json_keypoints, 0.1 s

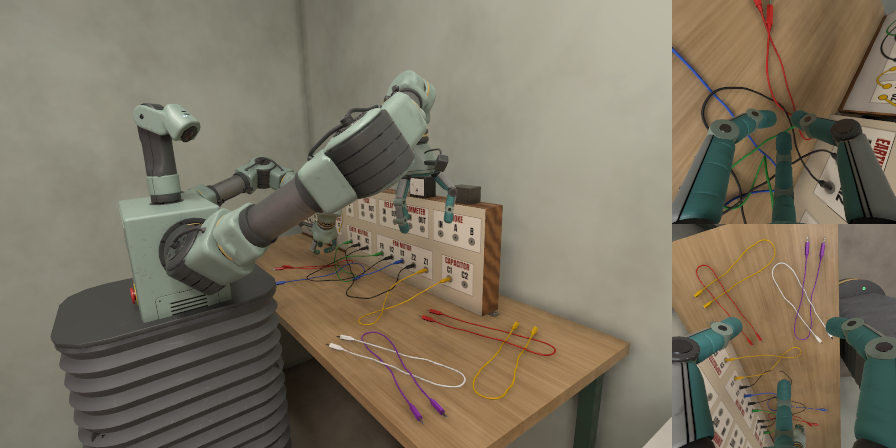R 448 -337 1150, 5 -5 -100, -74 67 -6, 95, tips 0 -56 147, 48 28 146, -48 28 146. L 541 267 923, 17 62 -77, 20 74 64, 19, tips 0 18 147, 15 -9 147, -15 -9 147. Base. Camera -70 -883 1330, 49 84 -24, 85 -52 -6
{"right": {"points": [442.3, -331.6, 1269.8, 490.7, -375.6, 1153.8, 405.0, -298.5, 1146.3], "thumb": [0.0, -55.9, 146.5], "index": [48.5, 28.0, 146.5], "middle": [-47.8, 27.8, 146.2]}, "left": {"points": [520.2, 192.5, 1015.5, 544.5, 281.0, 935.9, 536.6, 252.2, 911.0], "thumb": [0.0, 17.5, 147.1], "index": [15.3, -9.0, 147.1], "middle": [-14.7, -8.6, 147.1]}, "base": [0.0, 0.0, 0.000]}

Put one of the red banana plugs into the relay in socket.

{"right": {"points": [442.2, -331.7, 1269.8, 490.7, -375.8, 1153.8, 404.9, -298.6, 1146.3], "thumb": [0.0, -56.5, 146.3], "index": [48.6, 27.9, 146.4], "middle": [-48.3, 28.4, 146.3]}, "left": {"points": [515.6, 235.2, 1012.6, 520.5, 326.5, 932.6, 518.8, 296.9, 908.0], "thumb": [0.0, 17.3, 147.1], "index": [15.3, -9.0, 147.0], "middle": [-15.3, -8.8, 147.2]}, "base": [0.1, 0.0, 0.000]}
